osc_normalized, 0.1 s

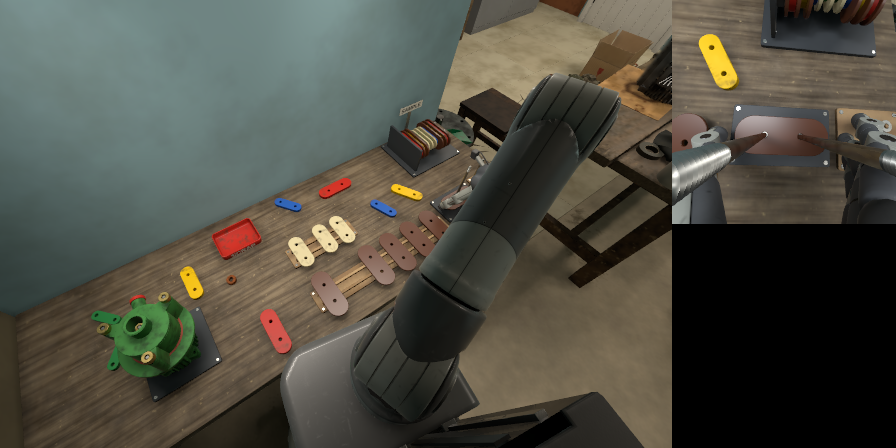R 472 -530 58, 46 4 -89, 18 -98 5, 151, tips 0 -89 176, 30 96 176, 0 86 179, -30 96 176. Base. Head -23 55. Camera 7 128 852, 53 -22 -82, -39 -92 0

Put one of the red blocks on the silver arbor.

[0.000, 0.000, 0.000, 0.000, 0.000, 0.000, -1.00, 0.000, -0.005, 0.006, 0.000, 0.009, -0.010, 0.000, 0.007, -0.001, 0.000, 0.009, -0.010, 0.000, 0.000, 0.000, 0.000, 0.000]
